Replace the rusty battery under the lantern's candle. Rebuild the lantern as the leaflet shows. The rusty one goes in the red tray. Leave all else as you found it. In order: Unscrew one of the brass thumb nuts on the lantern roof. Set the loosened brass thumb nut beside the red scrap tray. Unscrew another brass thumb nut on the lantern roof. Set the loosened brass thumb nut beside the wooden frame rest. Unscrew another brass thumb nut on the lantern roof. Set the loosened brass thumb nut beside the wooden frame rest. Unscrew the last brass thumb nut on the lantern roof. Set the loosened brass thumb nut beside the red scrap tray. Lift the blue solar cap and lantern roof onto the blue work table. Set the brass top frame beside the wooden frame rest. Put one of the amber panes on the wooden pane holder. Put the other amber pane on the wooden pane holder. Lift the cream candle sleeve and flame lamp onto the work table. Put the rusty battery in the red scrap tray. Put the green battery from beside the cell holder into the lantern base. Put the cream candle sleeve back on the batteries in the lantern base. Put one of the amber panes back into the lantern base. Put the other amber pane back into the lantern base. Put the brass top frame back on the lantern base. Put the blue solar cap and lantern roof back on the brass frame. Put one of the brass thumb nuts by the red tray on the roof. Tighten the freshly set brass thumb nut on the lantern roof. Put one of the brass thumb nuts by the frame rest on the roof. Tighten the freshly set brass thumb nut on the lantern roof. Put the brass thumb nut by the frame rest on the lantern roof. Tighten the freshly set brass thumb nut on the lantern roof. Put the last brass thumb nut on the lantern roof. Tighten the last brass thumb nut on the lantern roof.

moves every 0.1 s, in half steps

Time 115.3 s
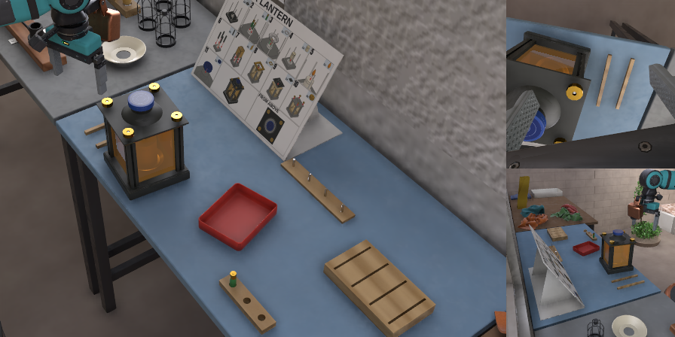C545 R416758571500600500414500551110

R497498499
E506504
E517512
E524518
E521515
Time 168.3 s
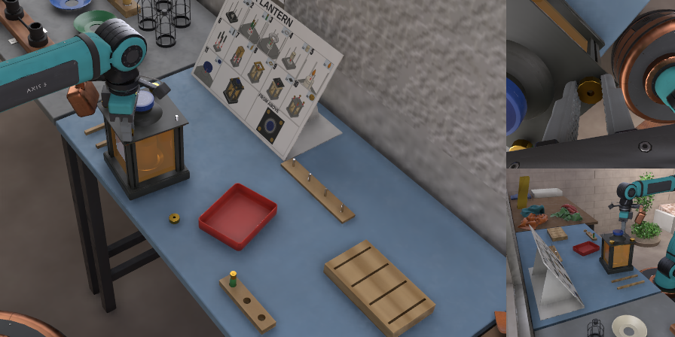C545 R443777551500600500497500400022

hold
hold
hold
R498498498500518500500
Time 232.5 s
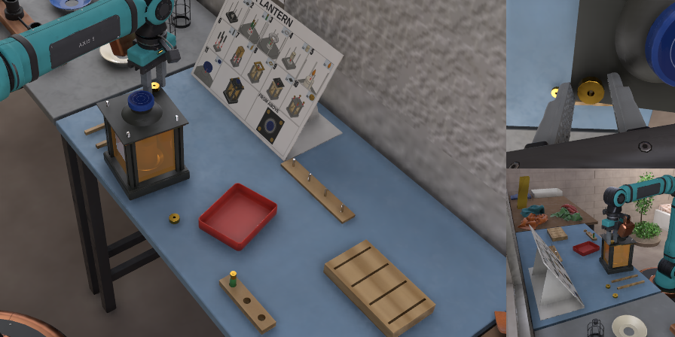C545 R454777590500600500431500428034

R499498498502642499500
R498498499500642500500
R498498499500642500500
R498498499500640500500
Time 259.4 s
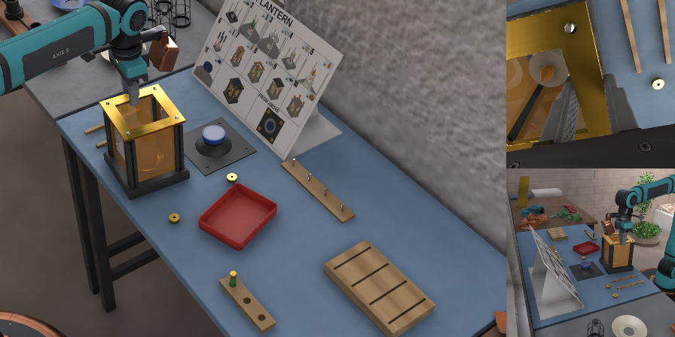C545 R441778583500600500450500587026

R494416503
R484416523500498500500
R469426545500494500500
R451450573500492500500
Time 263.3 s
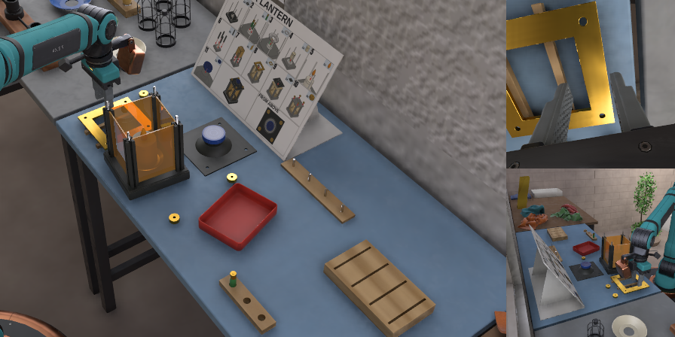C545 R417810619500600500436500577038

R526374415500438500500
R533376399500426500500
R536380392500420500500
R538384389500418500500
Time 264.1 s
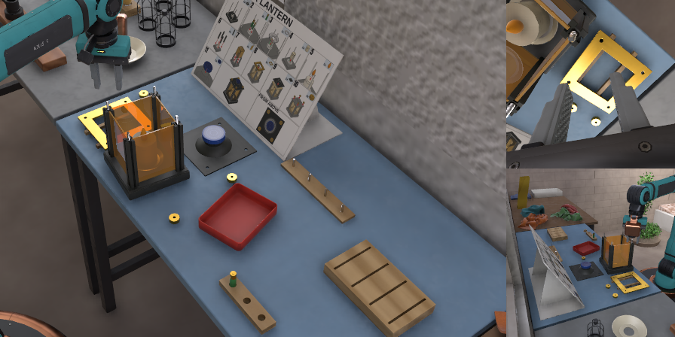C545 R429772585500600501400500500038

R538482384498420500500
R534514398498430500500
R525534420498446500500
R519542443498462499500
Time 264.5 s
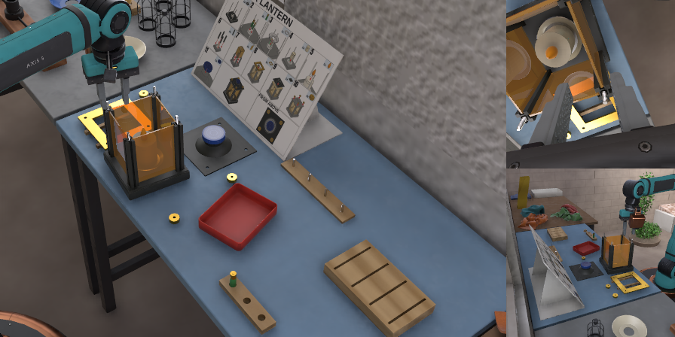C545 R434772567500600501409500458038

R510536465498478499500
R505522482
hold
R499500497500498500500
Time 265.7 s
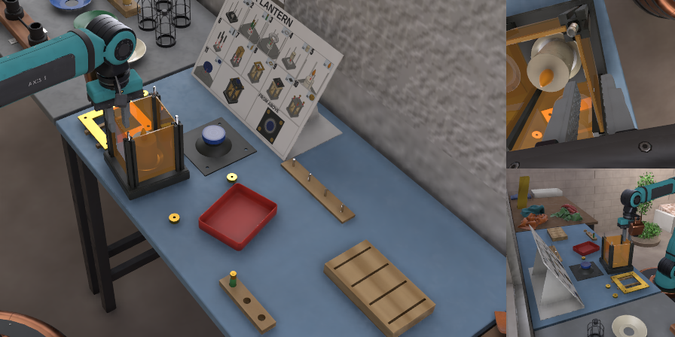C545 R436784563500600500414500449022

hold
hold
hold
hold
R498498499501500498478
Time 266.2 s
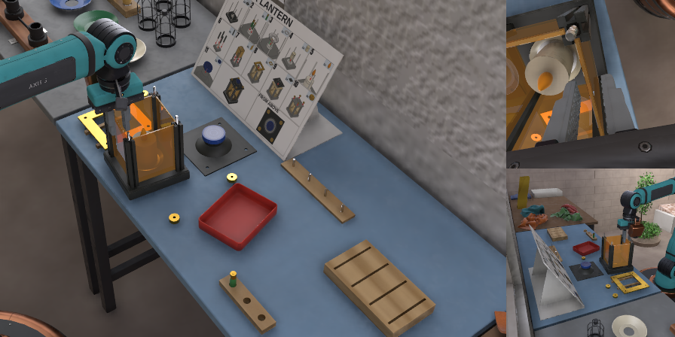C545 R436785563500600500414500449022

hold
hold
hold
R498488499
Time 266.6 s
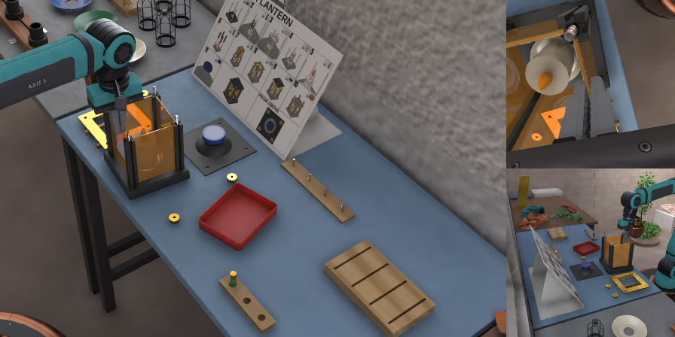C545 R436785563500600500414500449003

R498472499
R498442499
R498408499500500500500
R498376499
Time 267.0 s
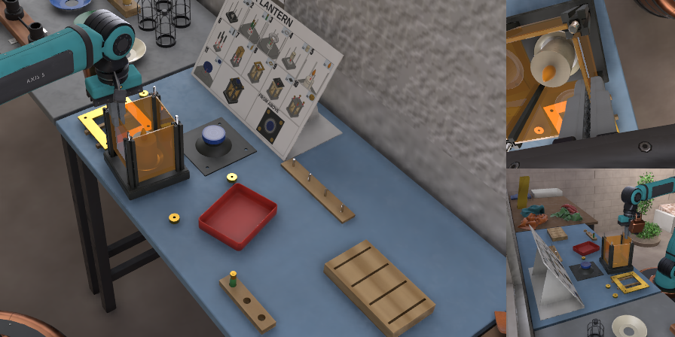C545 R436778563500600500414500449003

R499354497
R499346497
R499344497
R502360497500502500500
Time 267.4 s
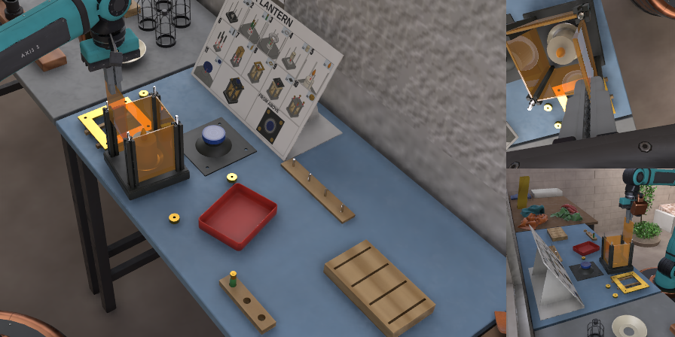C545 R436754563500600500414500449003

R506382494500504500500
R523414485500510500500
R546442473500520500500
R575470457500530500500
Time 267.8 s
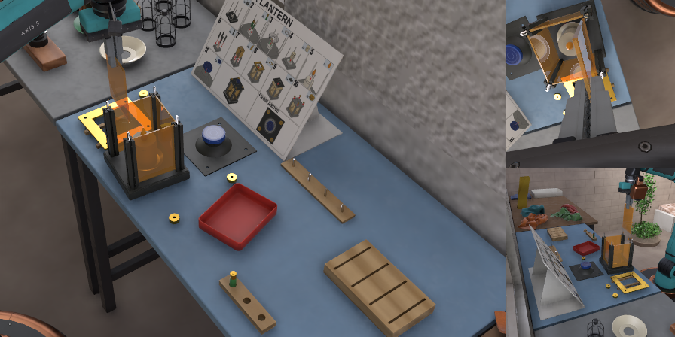C545 R439737561500600501412500453003

R599496446500538500500
R616514437498544499500
R627524431498548499500
R634528426498550499500
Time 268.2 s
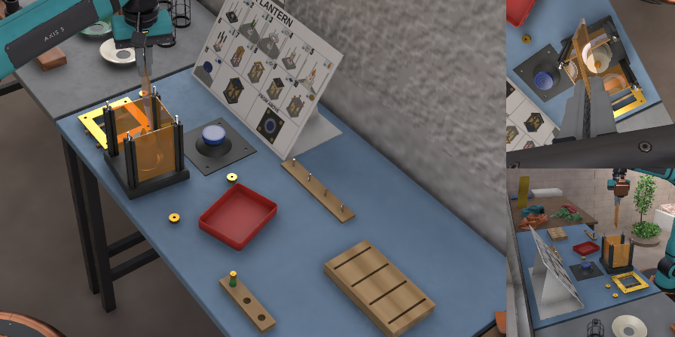C545 R457738552500600501403500475003

R639532424498550500500
R640532423498550498500
R639532424498548498500
R639534424500548498500
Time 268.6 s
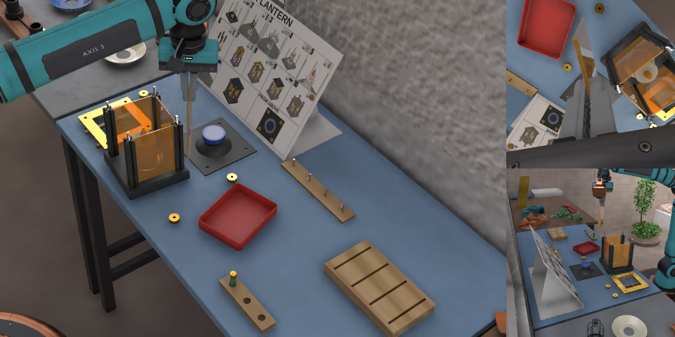C545 R480743540499600501400499504003

R637534423500546498500
R639534423500544498500
R639534425498542498500
R638534425498540499500
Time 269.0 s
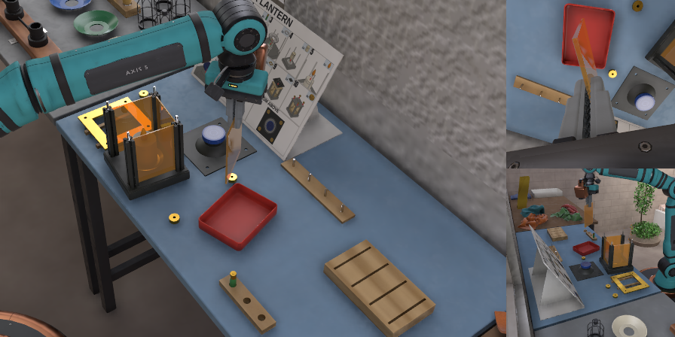C545 R503749527499600501404499529003

R638534426498540499500
R639534425499540498500
R637534425499538498500
R638534423499538498500
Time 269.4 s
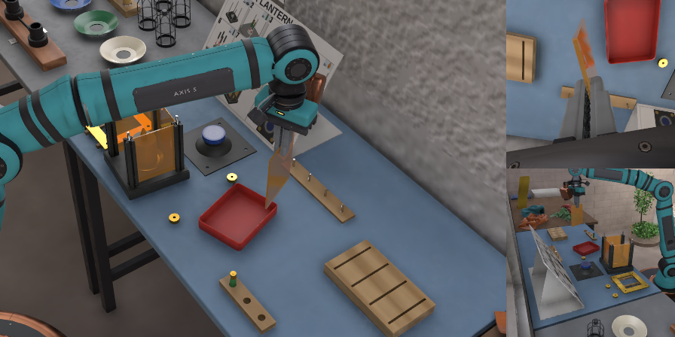C545 R526755515500600501414499550003

R639534424499536498500
R639534424499536498500
R639534425499534498500
R636536426500534500500
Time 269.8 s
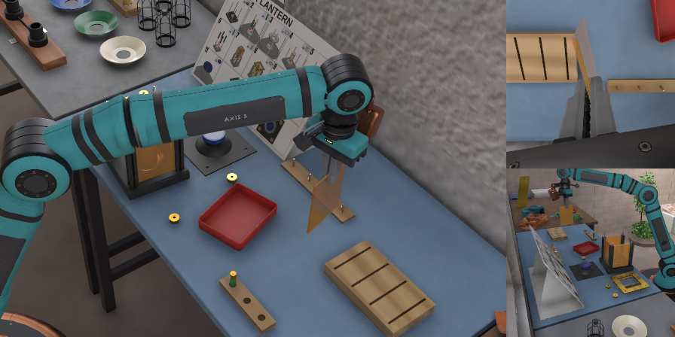C545 R550761503500600501426500567003

R633538429500532500500
R616546438500528500500
R593558449499522499500
R558568465498514499500
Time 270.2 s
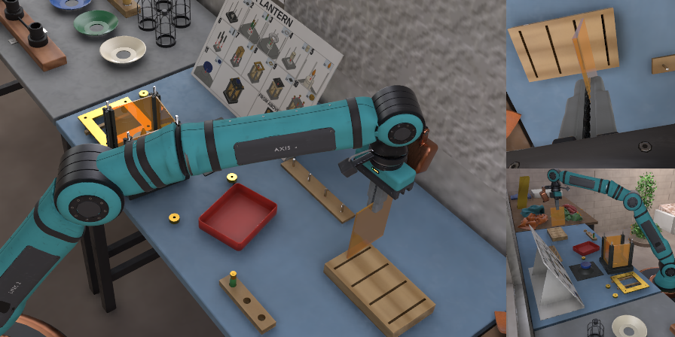C545 R570769492499600501438499579003

R528574481
R509572492
R498562499
R497544500
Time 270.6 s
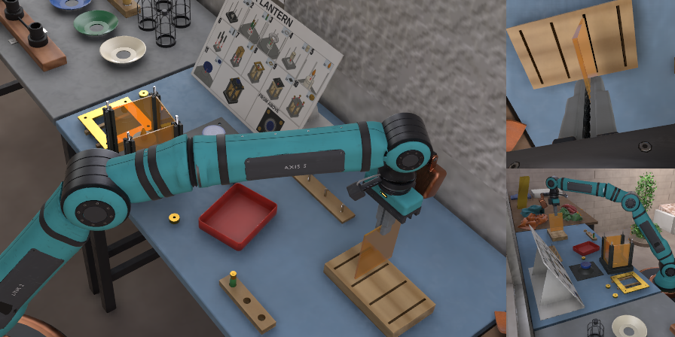C545 R574781490500600500441500580003

R497524500
hold
hold
hold
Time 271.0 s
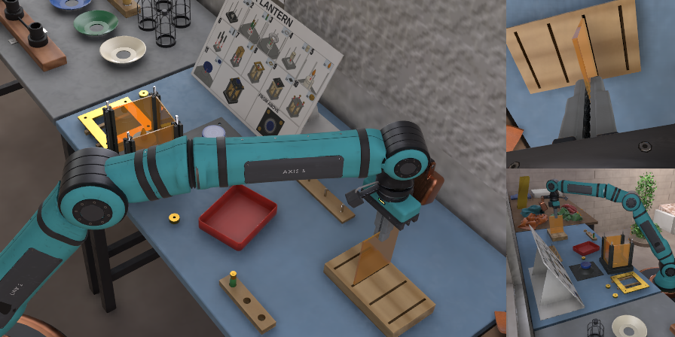C545 R574785490500600500440500580003

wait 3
R496494499
hold
hold
R496500499
R494506498500498500500
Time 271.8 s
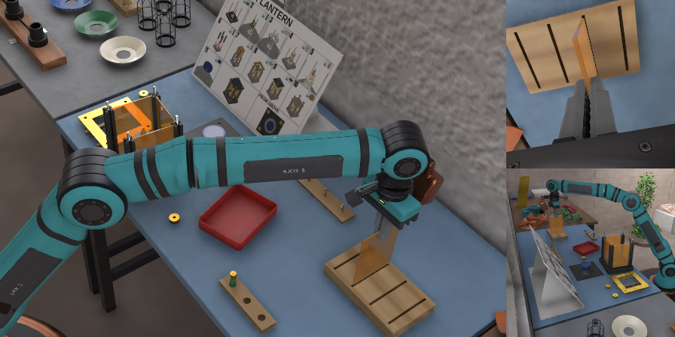C545 R574785490500600500440500580003

R494508498
R496506499
R496502499
R497500500
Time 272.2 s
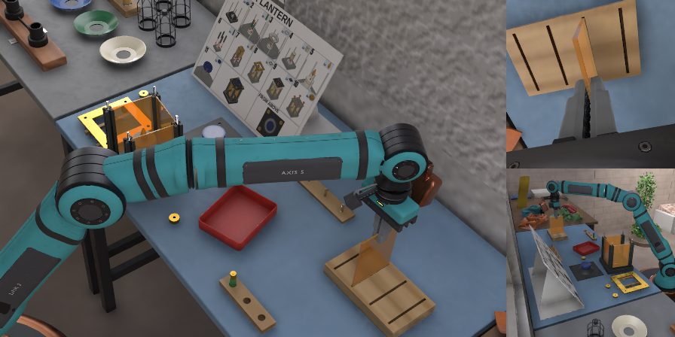C545 R574786490500600500440500580003

hold
hold
hold
R497508498
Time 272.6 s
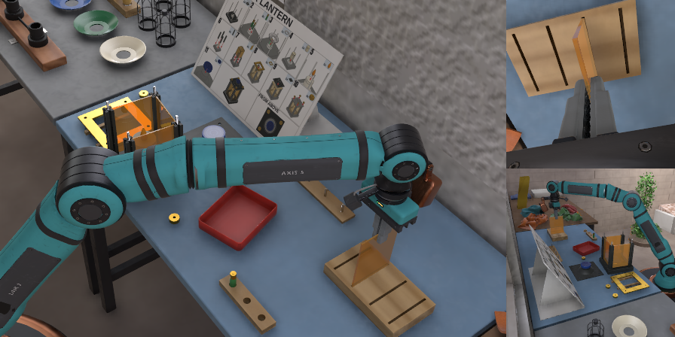C545 R574787490500600500440500580003

R497520498
R497528498
R497526500
R497516500
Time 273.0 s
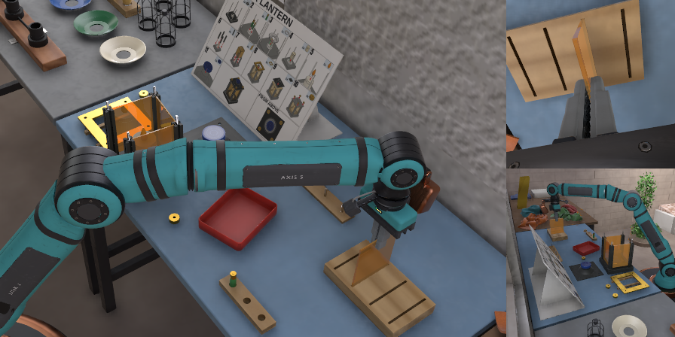C545 R574791490500600500440500580003

hold
hold
hold
R497498500500500500519
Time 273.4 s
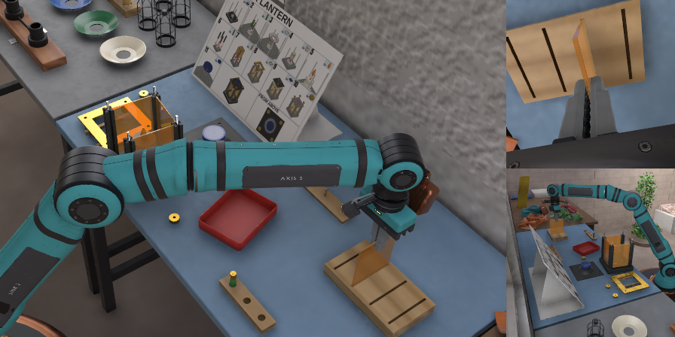C545 R574792490500600500440500580003

hold
hold
hold
R497486498
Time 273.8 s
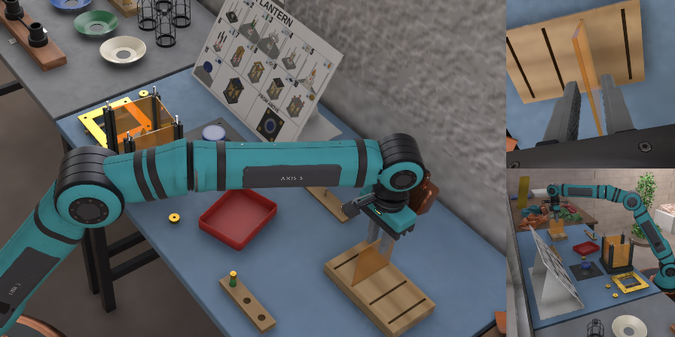C545 R574792490500600500440500580022

R497468498
R496444499
R493426502500498500500
R478420516500494500500
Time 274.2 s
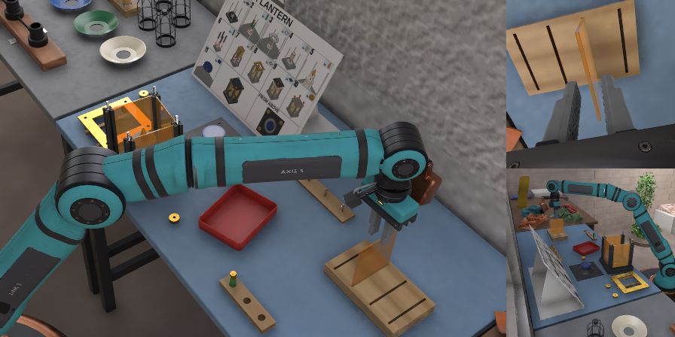C545 R573784490500600500439500580022

R453428535500486500500
R423444557500478500500
R395462577500468500500
R378478590500462500500
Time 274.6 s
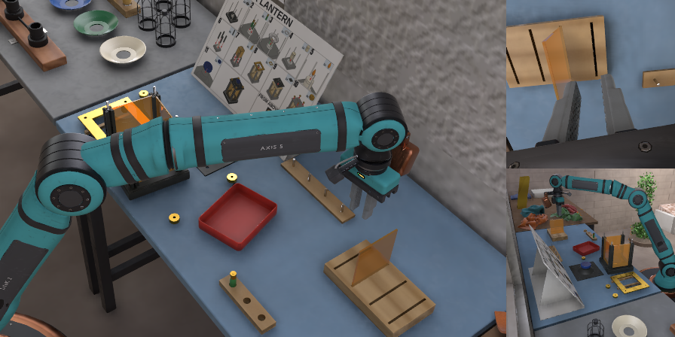C545 R561775500500600500429500571022

R370486597500460500500
R368488600501458499500
R366490599502458499500
R365490600502456499500
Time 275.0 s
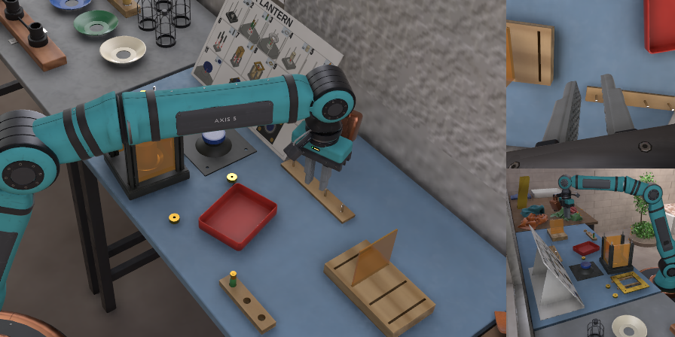C545 R540774516501600500414501552022

R366490602501454502500
R367488602501454502500
R368488600501454502500
R367488600501452502500
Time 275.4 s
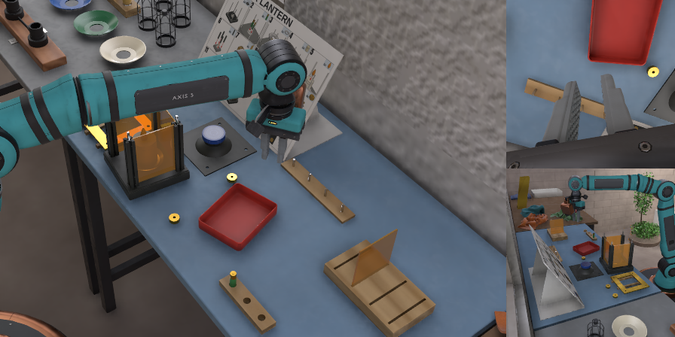C545 R518773533500600500404500527022

R366490600501452502500
R366490601502450500500
R367490602502450500500
R367488602502448500500
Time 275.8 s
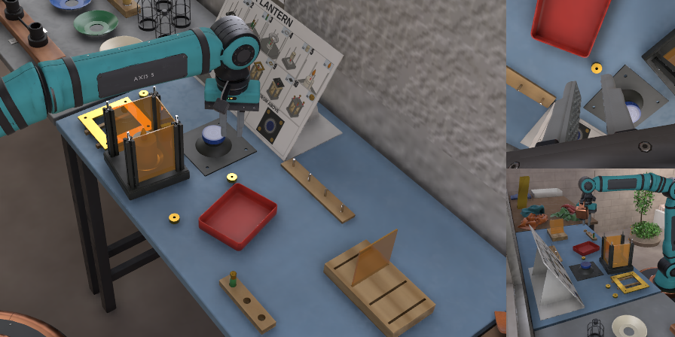C545 R496771550501600500400501499022

R366490601500448502500
R371492600500448502500
R375494595502448502500
R387502585502452500500
